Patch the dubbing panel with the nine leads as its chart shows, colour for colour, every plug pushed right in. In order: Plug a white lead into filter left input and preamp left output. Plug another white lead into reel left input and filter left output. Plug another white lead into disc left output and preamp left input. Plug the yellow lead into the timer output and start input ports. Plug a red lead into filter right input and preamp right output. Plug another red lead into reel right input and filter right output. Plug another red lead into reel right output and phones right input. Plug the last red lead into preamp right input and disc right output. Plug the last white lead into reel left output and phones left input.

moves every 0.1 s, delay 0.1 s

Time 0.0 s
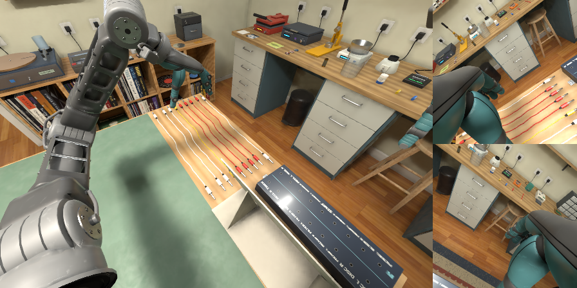C549 R587551305500600499582500558096t515488623i521606624m504606625r487607622e569530204 L481571358501600500419501442096t515512623i521394624m504394625r487393622e399588333 E555549

hold
Lm500502500
Li498500500m500519499r500511501
Li496500500m500544485r500542494
Li495500500m501555462r502564467
Lm502542456r503552448
Li498500500m502519468r503524455
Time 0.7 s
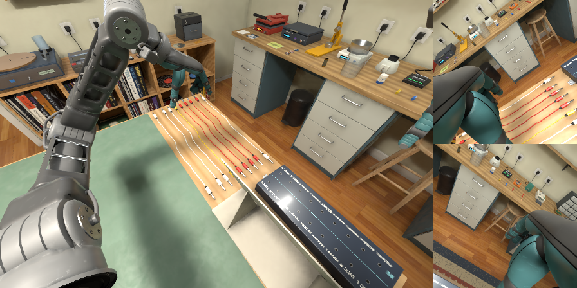C549 R587551305500600499582500558096t515488623i521606624m504606625r487607622e569530204 L481571357501600500419501442076t515512623i517395624m505447600r488449604e399588333 E555549

Lm501504487r501503475
Lm501501494r500500492
Lm500500495r500500496
Rm500498500
Ri498500500m500481499r500489501 Lm500500498
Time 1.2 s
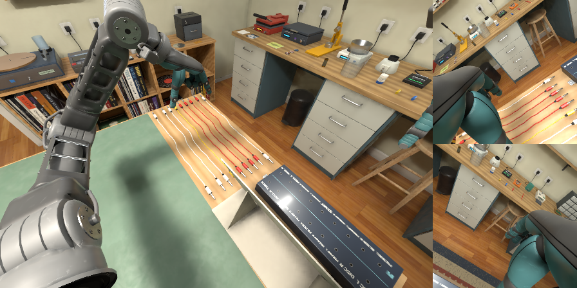C549 R587551305500600499582500558096t515488623i521606624m504606625r487607622e569530204 L481571357501600500419501442072t515512623i516395624m506456575r490460566e399588333 E555549

Ri496500500m500456485r500458494
Ri495500500m502444462r502436467
Rm502458456r503448447
Ri498500500m502482468r502477457
Rr501496478
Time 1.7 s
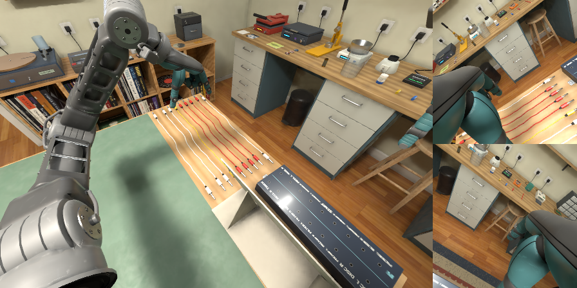C549 R587551305500600499582500558072t515488623i516604624m506545585r490540581e569530204 L481571357501600500419501442072t515512623i516395624m506456574r490460566e399588333 E555549

Rm500499494r500499493
Rm500500496r500500495
R500499500 L500499500
R500495500m500500498r500501498e500495500 L500495500e500495500
R500489500e500489500 L500489500e500490500
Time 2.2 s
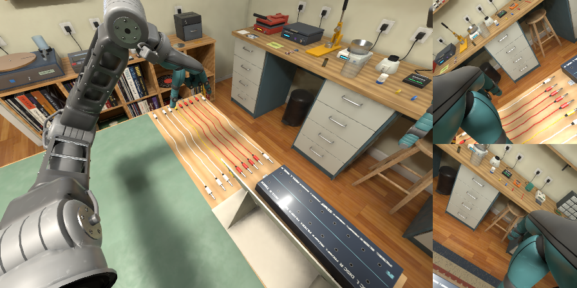C549 R587551305500600499582500558072t515488623i516605624m506544575r490540567e569531204 L481571357501600500419501442072t515512623i516395624m506456574r490460566e399588333 E555549

R500484500e500484500 L500484500e500485500
R500481500e500481500 L500481500e500481500
R500477500e499479501 L500477500e500476500
R500474500e498478501 L500474500e500474501
R500477500e499479501 L500477500e500477501
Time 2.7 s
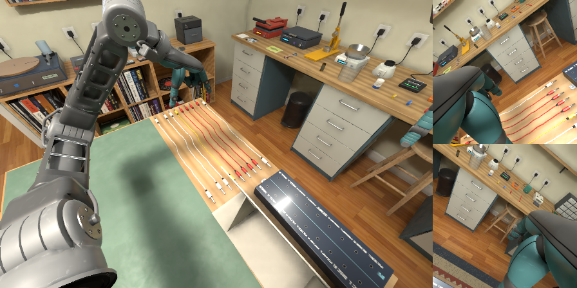C549 R587550305500600499582500558072t515488623i516605624m506544574r490540566e569531204 L481570357501600500419501442072t515512623i516395624m506456574r490460566e399588333 E555549

R500480500e500479500 L500480500e500479500
R500480500e500479500 L500480500e500480500
R500479500e500479500 L500479500e500479500
R500480500e501480500 L500480501e500480500
R500480500e500479500 L500480500e500480500
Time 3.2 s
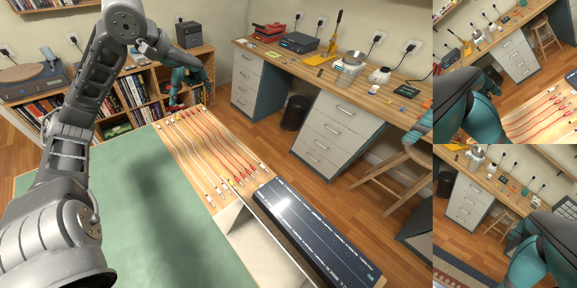C549 R587549305500600499582500558072t515488623i516605624m506544574r490540566e568531205 L481569357501600500419501442072t515512623i516395624m506456574r490460566e399587333 E555549

R500479500e500479500 L500479500e500479500
R500479500e500479500 L500479500e500479500
R500479500e500479500 L500479500e500479500
R500479500e500479500 L500479500e500479500
R500478500e500479500 L500478500e500478500
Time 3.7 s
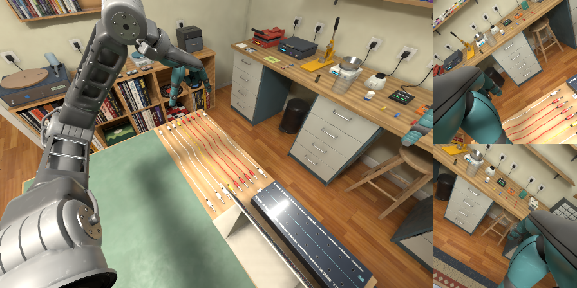C549 R587549305500600499582500558072t515488623i516605624m506544574r490540566e568531204 L481569357501600500419501442072t515512623i516395624m506456574r490460566e399587333 E555549

R500479500e500479500 L500479500e500479500
R500480500e500479500 L500480500e500480500
R500480500e500479500 L500480500e500480500
R500480500e500479500 L500480500e500480500
R500480500e501480500 L500480500e500480500
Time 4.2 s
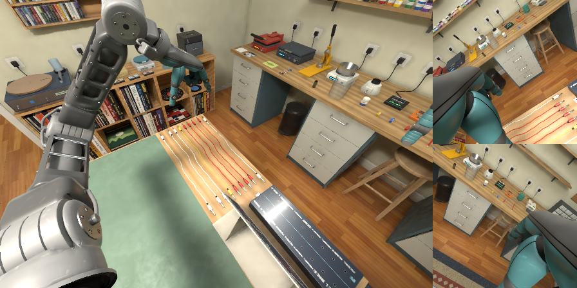C549 R587549305500600499582500558072t515488623i516605624m506544574r490540566e568531205 L481569357501600500419501442072t515512623i516395624m506456574r490460566e399587333 E555549

R500479500e501479500 L500479500e500479500
R500479500e501478500 L500479500e500479500
R500482500e501479499 L500482500e500482499
R501486500e502482499 L500486500e501486499
R500491500e502489499 L500491500
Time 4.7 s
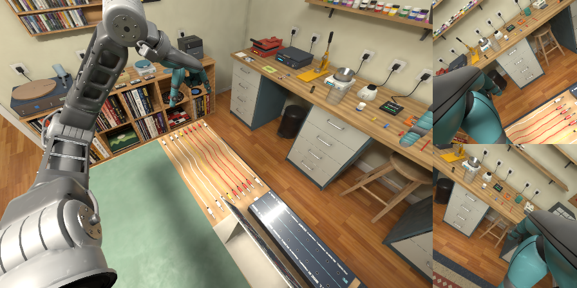C549 R587550305500600499582500558072t515488623i516605624m506544574r490540566e569531204 L481571358501600500419501442072t515512623i516395624m506456574r490460566e399588333 E555549

R500496500e500495500 L500496500
hold
hold
hold
hold
E499500
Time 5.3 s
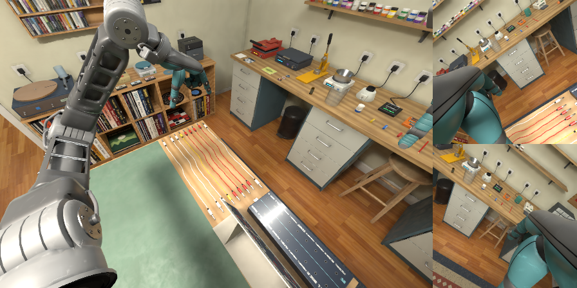C549 R587551305500600499582500558072t515488623i516605624m506544574r490540566e569530204 L481571358501600500419501442072t515512623i516395624m506456574r490460566e399588333 E555549

E485504
E458512
E424522
E392532
E371538
E363540
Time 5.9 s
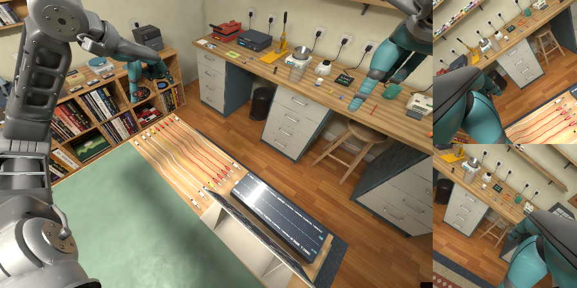C553 R564549326500600499564500577072t515488623i516605624m506544574r490540566e574529224 L449570349501600500437501423072t515512623i516395624m506456574r490460566e376586304 E540553

E370538
E392531
E425522
hold
hold
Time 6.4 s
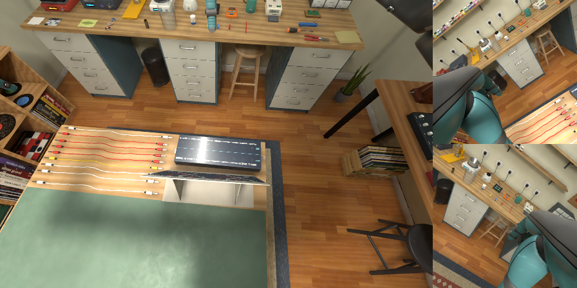C564 R495546349501600500505500600072t515488623i516605624m506544574r490540566e564526272 L389567298500600501496501400072t515512623i516395624m506456574r490460566e358583218 E503564

hold
hold
hold
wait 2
B500502500
B500506500
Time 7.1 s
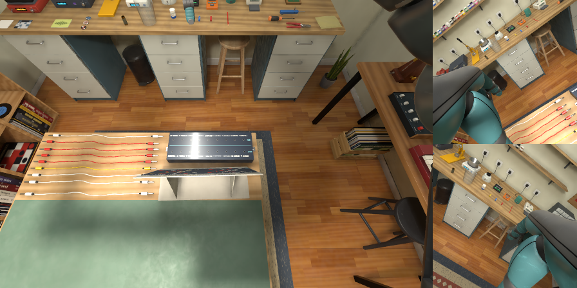C565 R489546348501600500499500600072t515488623i516605624m506544574r490540566e562526277 L386566291500600501502501400072t515512623i516395624m506456574r490460566e359583210 E500565

B500513500
B500521500
B500529501
B500536501
B500541501
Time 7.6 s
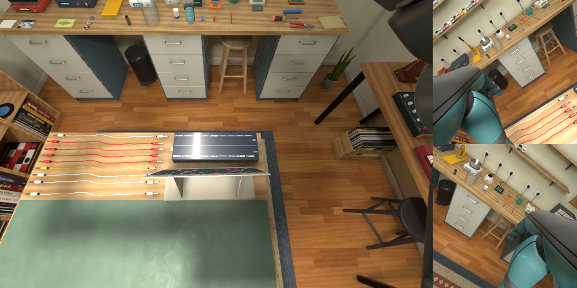C565 R489546348501600500499500600072t515488623i516605624m506544574r490540566e562526277 L386567291500600501502501400072t515512623i516395624m506456574r490460566e359583209 E500565

B500547500
B500552500
B501557501
B501562501
B500566501
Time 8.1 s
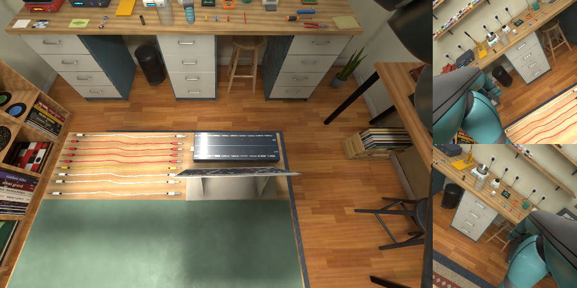C565 R489546348501600500499500600072t515488623i516605624m506544574r490540566e562526277 L386566291500600501502501400072t515512623i516395624m506456574r490460566e359583210 E500565

B500568501
B500570501
B501571501
B501572501
B500573501
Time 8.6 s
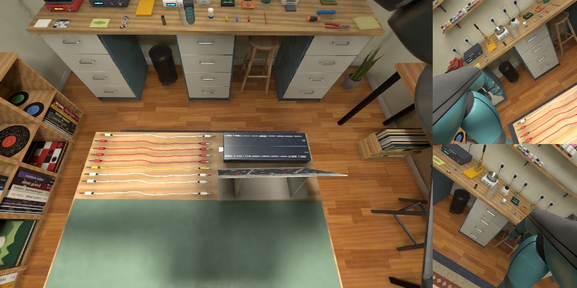C565 R489546348501600500499500600072t515488623i516605624m506544574r490540566e562526277 L386566291500600501502501400072t515512623i516395624m506456574r490460566e359583210 E500565

R500500499 B501572501
B501571501
B500568501
B501565501
B501562501
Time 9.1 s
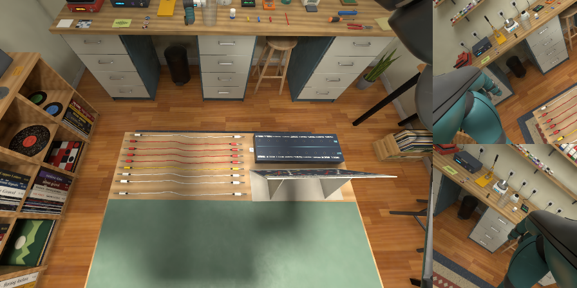C565 R489546348501600500499500600072t515488623i516605624m506544574r490540566e562526277 L386566291500600501502501400072t515512623i516395624m506456574r490460566e359583210 E500565

B501558501
B501553501
B501547501
L501500500 B501541500
B500535500
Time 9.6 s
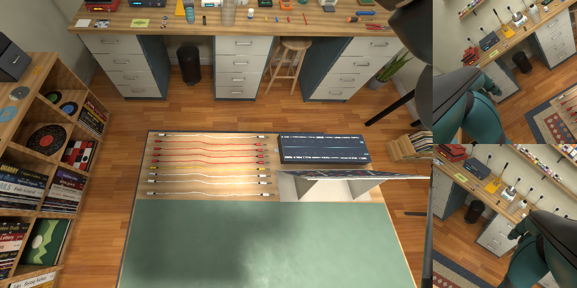C565 R489546348501600500499500600072t515488623i516605624m506544574r490540566e562526276 L386566291500600501502501400072t515512623i516395624m506456574r490460566e359583210 E500565

B500522500
hold
hold
hold
hold
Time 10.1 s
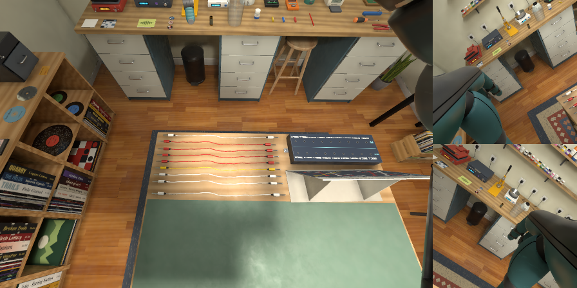C565 R489546348501600500499500600072t515488623i516605624m506544574r490540566e562526276 L386566291500600501502501400072t515512623i516395624m506456574r490460566e359583209 E500565

hold
hold
hold
L500501501
L499504502499499500500
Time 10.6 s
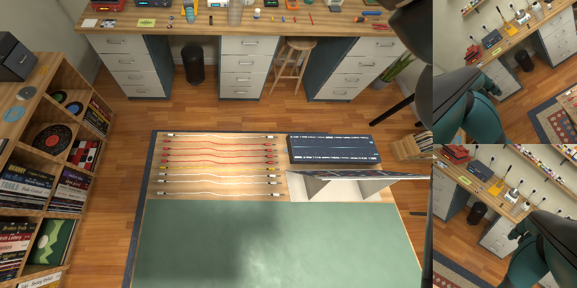C565 R489546348501600500499500600072t515488623i516605624m506544574r490540566e562526276 L386566291500600501502501400072t515512623i516395624m506456574r490460566e359583210 E500565

L498508503498498499500
L498511505498498499500e502506504
L497516507497497499500e502509504
L497520508496496498500e502509503
L497524509495496498500e503510505
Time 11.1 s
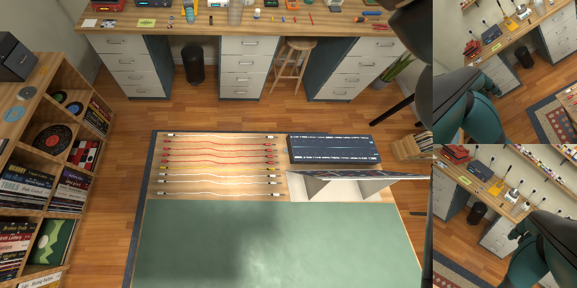C565 R489546348501600500499500600072t515488623i516605624m506544574r490540566e562526276 L385571293501600497505497400072t515512623i516395624m506456574r490460566e360585210 E500565

L498527510494496499500e504511507
L499531511493495499500e504512507
L501535512493495499500e505514508
L503539513493495499500e506515509
L505541513492495500500e507516510
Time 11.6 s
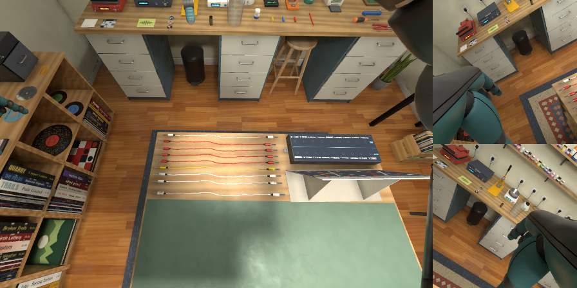C565 R489546348501600500499500600072t515488623i516605624m506544574r490540566e562526277 L384587299505599486513485402072t515512623i516395624m506456574r490460566e362591214 E500565

L507544512491495501500e508516512
L511546512491495502500e509517513
L514549512491496502500e510517514
L518549511491497503500e511517514
L521549509491498505500e513516516
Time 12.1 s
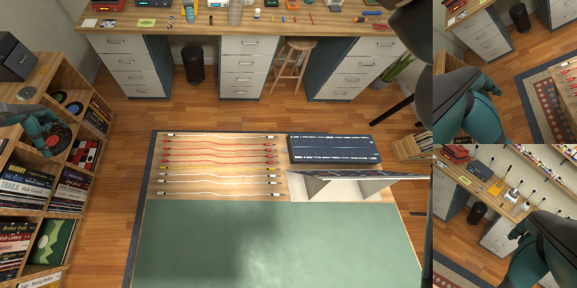C565 R489546348501600500499500600072t515488623i516605624m506544574r490540566e562525276 L389611305506595470522469407072t515512623i516395624m506456574r490460566e366600221 E500565

L524549508491499506500e514516517
L527549507492500507500e514515517
L529547505493501509500e515515518
L531545503494502510500e516513519
L532543502495502510500e517512519
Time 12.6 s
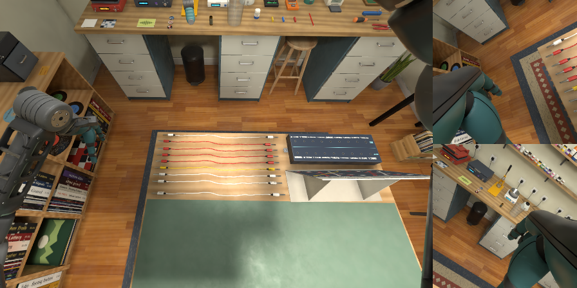C565 R489546348501600500499500600072t515488623i516605624m506544574r490540566e562526276 L401637309496589455528457414072t515512623i516394624m506456574r490460566e374609230 E500565

L532540501496504511500e518511519
L532537500497505513500e518509520
L532533500499506513500e518507520
L531530499500507513500e518506519
L529527498501508514500e519506518
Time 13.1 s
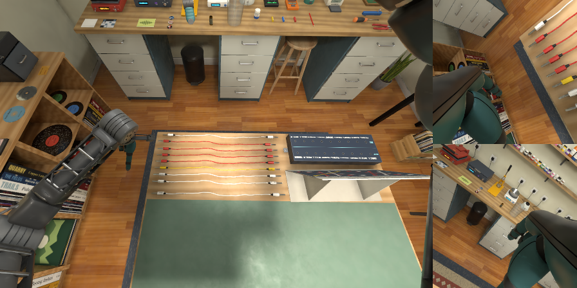C565 R489546348501600500499500600072t515488623i516605624m506544574r490540566e562525276 L418658309473582449532458415072t515512623i516394624m506456574r490460566e383614241 E500565

L527524498503508514500e518504518
L525521498504508513500e517502517
L522518499505509513500e517501516
L521515500506510513500e517500515
L519513500507509512500e516500514
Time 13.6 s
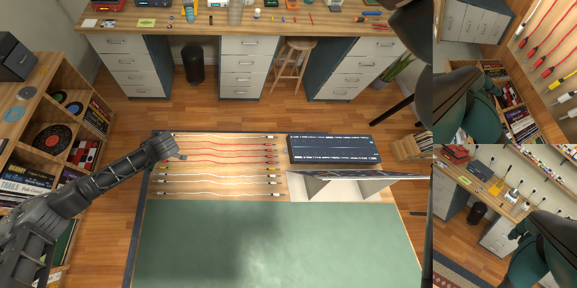C565 R489546348501600500499500600072t515488623i516605624m506544574r490540566e562525276 L431670309446573459528470409072t515512623i516394624m506456574r490460566e393616251 E500565

L517510500507509511500e514499513
L515508500507509510500e513498512
L513507501507509510500e512498511
L511505501506508509500e511498510
L509504501506508508500e509498508
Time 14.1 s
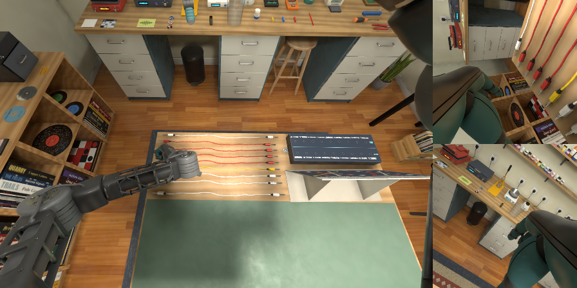C565 R489546348501600500499500600072t515488623i516605624m506544574r490540566e562526276 L439675311426563479516487402072t515512623i516394624m506456574r490460566e401615258 E500565

L508503502506507506500e508497507
L506502501505506505500e507497506
L505501501504505505500e506498506
L504501501503504504500e505499504
L503501501502503502500e503499503
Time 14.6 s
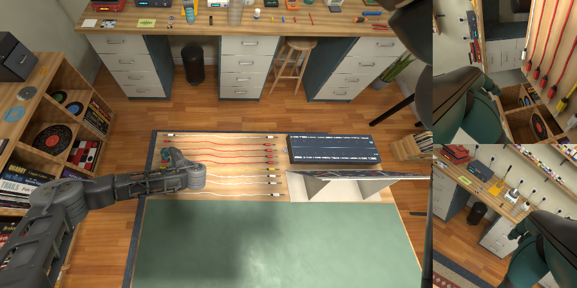C565 R489546348501600500499500600072t515488623i516605624m506544574r490540566e562526276 L442677312417555495505498400072t515512623i516394624m506456574r490460566e405614262 E500565

hold
hold
L501500500500500500500
hold
L500500500
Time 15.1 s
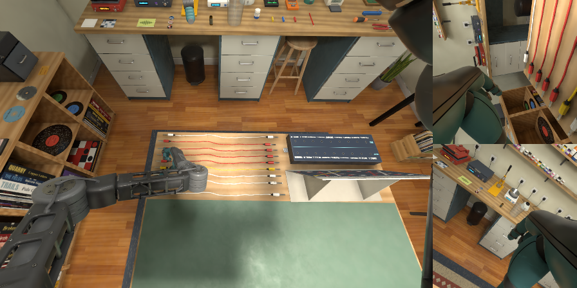C565 R489546348501600500499500600072t515488623i516605624m506544574r490540566e562525276 L443677312415553498502500400072t515512623i516394624m506456574r490460566e406614263 E500565

hold
R499501500
R497502500500500502500
R493505501499500505500
R489507501499500507500
R485509501498500510500e503504502
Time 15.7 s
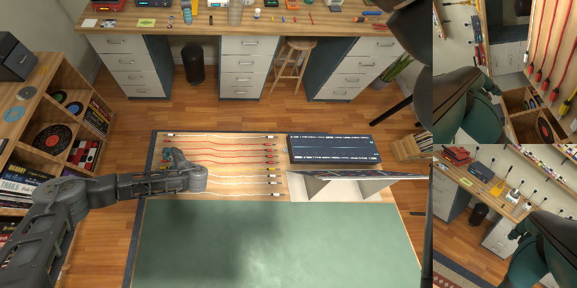C565 R487547348497600499499501600072t515488623i516605624m506544574r490540566e562526277 L443677312415553498502500400072t515512623i516394624m506456574r490460566e406614263 E500565

R482511500498500513500e505503502
R478513499497500515500e505507504
R475515498495501518500e504510505
R472514498494502521500e505511506
R470514496492502523500e506513506
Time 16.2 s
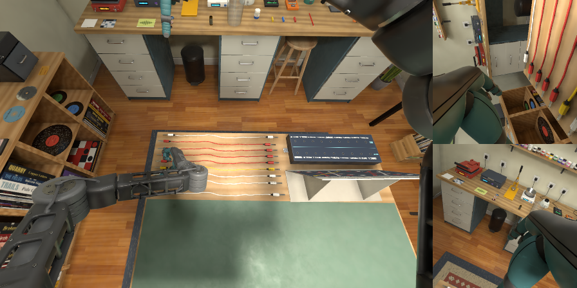C565 R475553348473596494499506600072t515488623i516605624m506544574r490540566e563530279 L443677312415553498502500400072t515512623i516394624m506456574r490460566e406614263 E500565

R468513494490503526500e506514507
R467511492488504528500e507515506
R467508491485505530500e507516506
R469506491482507531500e507518507
R472502491480508533500e509519507
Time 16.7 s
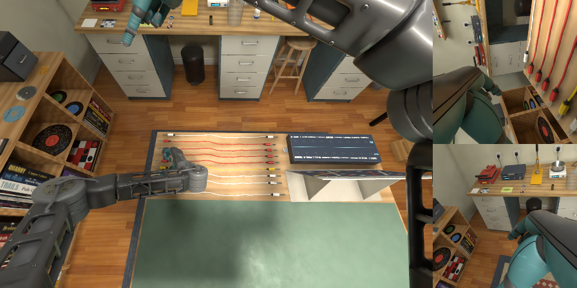C565 R456559344431569480498526596072t515488623i516605624m506544574r490540566e566537282 L443676312415553498503500400072t515512623i516394624m506456574r490460566e406614263 E500565

R475499491477508535500e510520506
R480497494474509535500e509523506
R485496498471511536500e509523505
R492495501468511537500e510522504
R499496506466512537500
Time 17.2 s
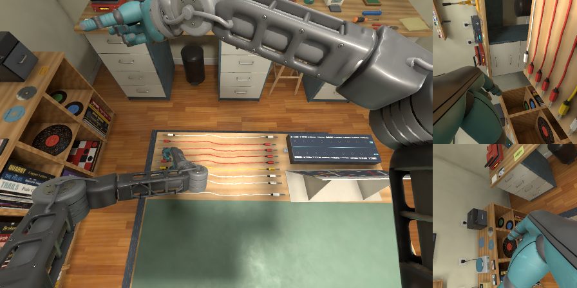C565 R442556340402503478485562577072t515488623i516605624m506544574r490540566e571548285 L443677312415553498502500400072t515512623i516394624m506456574r490460566e406614263 E500565

R506498511464512537500
R513502514463512537500
R520508518462513537500
R526515521461514537500e509523500
R532522523461515537500e509524500
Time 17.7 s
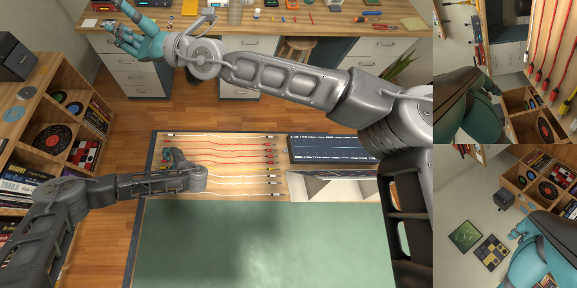C565 R447553347424439522447578533072t515488623i516605624m506544574r490540566e576561287 L443676312415553498503500400072t515512623i516394624m506456574r490460566e406614263 E500565

R537530522462516537500e510526498
R541539520463517537500e510525497
R544548517465518536500e510524496
R547555513467519535500e510525495
R551563509468522534500e510526494
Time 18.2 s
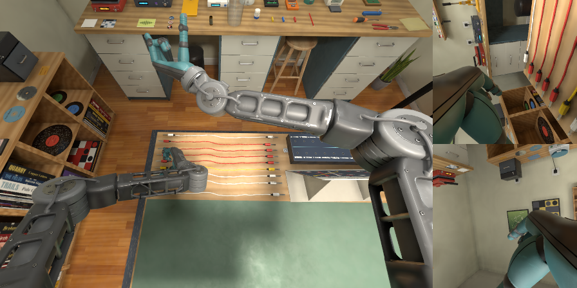C565 R470572361485446583410541511072t515488623i516605624m506544574r490540566e581575286 L443677312415553498502500400072t515512623i516394624m506456574r490460566e406614263 E500565

R556571504470525532500e509527493
R560578498472527530500e511528491
R562582491475529528500e511529489
R563583484478531524500e511530487
R561580475481531521500e510529486
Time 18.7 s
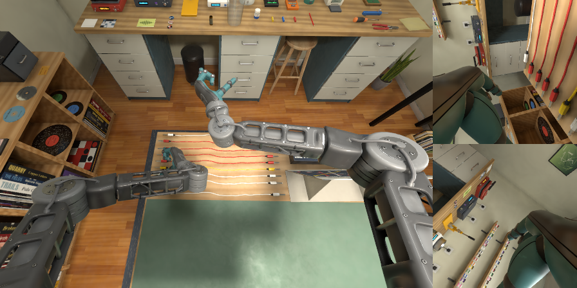C565 R503613363544505590410499544072t515488623i516606624m506544574r490540566e587589281 L443677312415553498503500400072t515512623i516394624m506456574r490460566e406614263 E500565

R559575468485531518500e510526486
R555567463488530515500e509524486
R550559460490529512500e508523485
R544551458492527509500e507520486
R539543458494525506500e506517487
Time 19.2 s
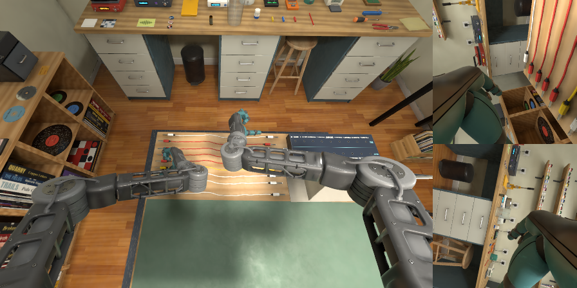C565 R535653344575545548449493586072t515488623i516606624m506544574r490540566e593603273 L443676312415553498503500400072t515512623i516394624m506456574r490460566e406614263 E500565

R534535460495522503500e505515488
R529528464496520502500e504512489
R525523468497517501500e504510490
R520518472498514500500e503509492
R515513477499511500500e503507494
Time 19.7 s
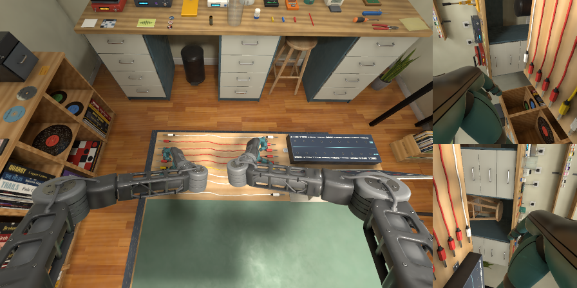C565 R554672321584554512487499599072t515488623i516606624m506544574r490540566e597611267 L443677312415553498503500400072t515512623i516394624m506456574r490460566e406614263 E500565

R511509483499508499500
R508505490500505499500
R504502495500503500500
hold
hold
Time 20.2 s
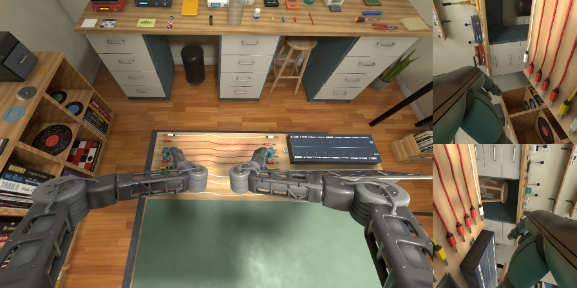C565 R560676313585553500500500600072t515488623i516606624m506544574r490540566e598613264 L443676312415553498503500400072t515512623i516394624m506456574r490460566e406614263 E500565

hold
R500506489t500510501i500490501 L500505488500500499500t500490501i500510501
R500511476500500502500t500512501i500489501 L499511475500500498500t500488501i500511501
R500518461500500504500t500513501i500486501e508509487 L499518460500500497500t500487501i500514501
R500521454500500504500t500512500i500487500e508511484 L499521454500500496500t500488500i500513500
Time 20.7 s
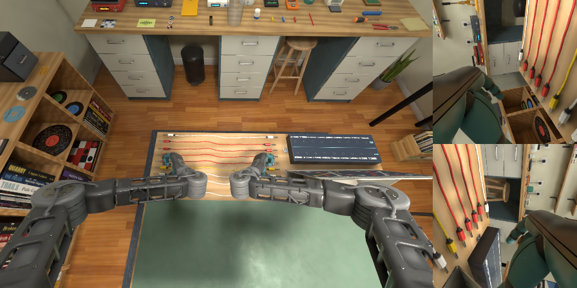C565 R560680306583555500500500600056t515498624i516595625m506544574r490540566e599615262 L443680305417555498502500400057t515502624i516405625m506456574r490460566e404615260 E500565

R500525452500500504500t500513500i500486500e506514482 L499525453500500496500t500487500i500514500
R499528455500500504500t500512500i500488500e504515481 L498528455500500496500t500488500i500512500
R500528467500500503500t500512500i500488500e500513485 L498528466500500496500t500488500i500512500
R500525480500500503500t500511500i500488500 L499524480500500497500t500489500i500512500
R500515492t500509500i500488500 L500514493t500491500i500512500
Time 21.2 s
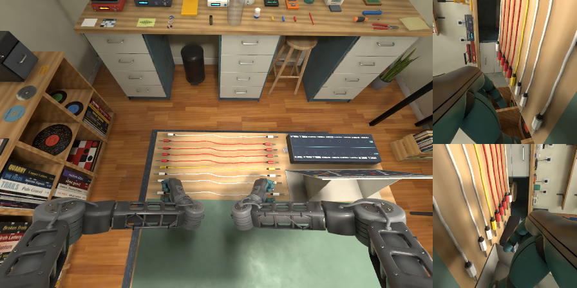C565 R560694284580561500500500600029t515516624i516575625m506544574r490540566e602622254 L443694283421561498502500400029t515484624i516425625m506456574r490460566e401622251 E500565

Rt500509500i499496500 L501505498t500491500i500504500
Rt500508500i499496500 Lt500492500i499504500
Rt501506498i501492498m500500499r500500499 Lt500494498i500508498
Rt500503500i500497500m500500501r501500500 Lt500497500i500503500
R501501501t500509498i501490498m500500499r500500499 L499501501t501491498i502509498m500500499r500500499
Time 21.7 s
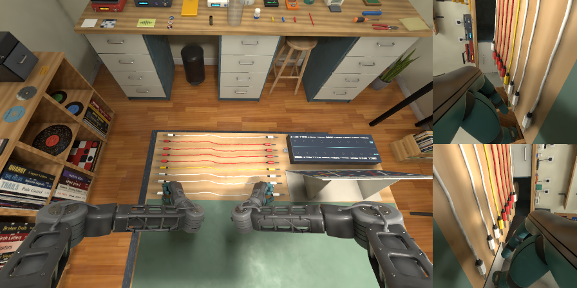C565 R560697283579562500500500600010t516528624i516564625m506543574r490540566e602623252 L443697282421562498502500400011t515472624i515437625m506457574r490460566e402624249 E500565

R509505502t499500501i499502501m500500501r500500501 L491504504t500500501i500497501m500500501r499500500
R516510502t500506499i500494499m500500499r500500499 L485509506t500495499i500506499m500500499r500500499
R515517501t500496501i499505501m500500501r500500501 L486517505t499504501i498495501m500500501r500500501
R510521501500499500500 L491522503500501500500i499497501e502502499
R504519500 L496519501
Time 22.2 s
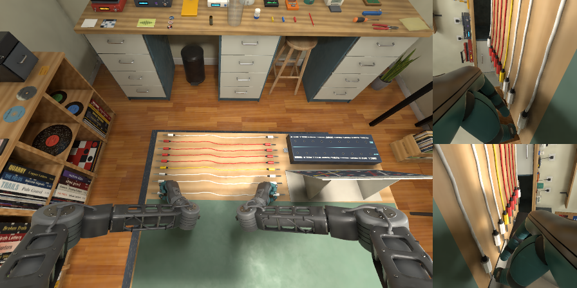C565 R565702284579561500500500600006t515531624i515562625m506543574r490540566e604623250 L438702284421561498502500400007t515469624i515438625m507457574r490460566e400624248 E500565

R501513500 L499513501
R500509500 L500509500
R500506500 L500506500
R500503500
hold
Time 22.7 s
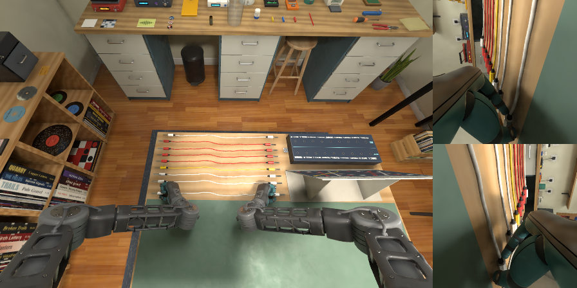C565 R566708284579562501499500600011t514528624i515565625m506544575r490540567e602625249 L437707285421561499501500400011t514472624i515436625m507456575r490460566e402625248 E500565

Lt501500500i500498500
hold
R501500500t501506500i500496500 Lt501494500i501504500
R502501500 L499502499t501495500
R503501500i501495500 L498501499t501495500
Rt501505500i501495500 Lt501495500i501506500
Rt501504500i501495500 Li501506500
Rt501502500i501494500 Lt500496500i501507500
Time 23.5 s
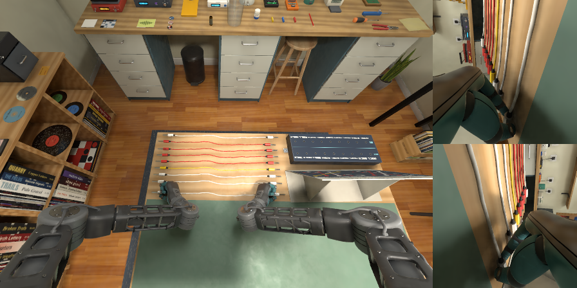C565 R566708284579562501499500600004t514533624i515561626m506543575r490540567e602625249 L437707285421561499501501400004t515467624i515438626m507456575r490460566e401625248 E500565

Rt501506498i501493498m500500499r500500499 L499501498t500496499i501506498
R502500498t501513496i502487495m500500497r500500497 L499500498t501489496i502512495m500500497r500499498
R501496498t502519493i503481492 L499496498499500499500t502483493i503519492r500500497
R497485499499500503500t502516494i503485494m500500497r500500497e508492504 L503486498498501497500t502484494i503516494m500500497
R493473502499499506500t501510497i501492497m500500497r500500497e513486505 L506475501497503495500t501490497i502510497m500500497r500500497
